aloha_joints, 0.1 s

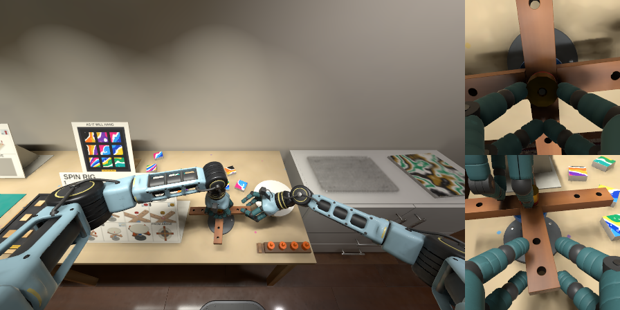R joints 39 50 -69 97 -73 38 -157, 449 -57 112, 12 81 -57, 99 -14 0, 22, tips 19 -19 131, 19 19 131, -19 20 131, -19 -20 131. L joints 67 26 -89 98 -112 84 -24, 426 53 119, 0 0 -100, -11 -99 0, 23, tips 19 19 130, 19 -20 131, -19 -5 126, -19 7 126. Torso joints 792. Base. Head 0 43. Camera 136 -1 697, 73 0 -68, 0 -100 0
[1.173, 0.459, -1.547, 1.712, -1.952, 1.472, -0.417, 0.21, 0.019, 0.019, 0.130, 0.019, -0.020, 0.131, -0.019, -0.005, 0.126, -0.019, 0.007, 0.126, 0.678, 0.865, -1.197, 1.696, -1.268, 0.658, -2.747, 0.20, 0.019, -0.019, 0.131, 0.019, 0.019, 0.131, -0.019, 0.020, 0.131, -0.019, -0.020, 0.131, 0.792, 0.000, 0.000, 0.000, 0.001, 0.750]

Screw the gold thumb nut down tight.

[1.229, 0.491, -1.607, 1.716, -1.907, 1.422, -1.083, 0.08, 0.019, 0.007, 0.126, 0.020, -0.001, 0.124, -0.019, -0.001, 0.124, -0.019, 0.003, 0.124, 0.678, 0.865, -1.198, 1.697, -1.270, 0.655, -2.744, 0.20, 0.019, -0.019, 0.131, 0.019, 0.019, 0.131, -0.019, -0.017, 0.110, -0.019, 0.017, 0.110, 0.792, 0.000, 0.000, 0.000, 0.000, 0.751]
